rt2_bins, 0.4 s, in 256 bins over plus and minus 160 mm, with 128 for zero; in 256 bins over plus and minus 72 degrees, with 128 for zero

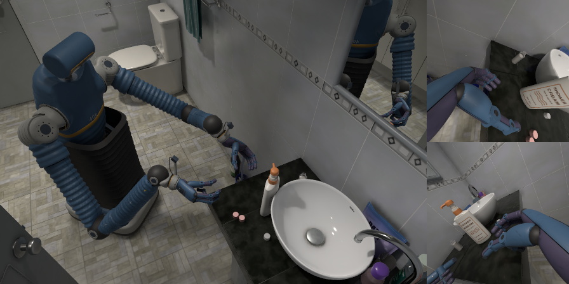R 861 -190 864, 75 61 -25, 62 -78 -4, 42, tips 15 13 144, 23 70 142, 7 70 142, -9 32 71. L 942 -34 841, 56 -74 -39, -54 -67 51, 97, tips 15 14 141, 23 -99 142, 6 -96 142, -10 -97 137. Camera 1136 -853 1867, -27 64 -72, 94 35 -3

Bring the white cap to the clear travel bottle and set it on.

0 184 83 130 110 148 129 163 128 128 128 128 128 128 128 128 128 128 128 128 178 171 123 136 101 132 99 128 121 128 128 137 128 128 136 128 128 137 128
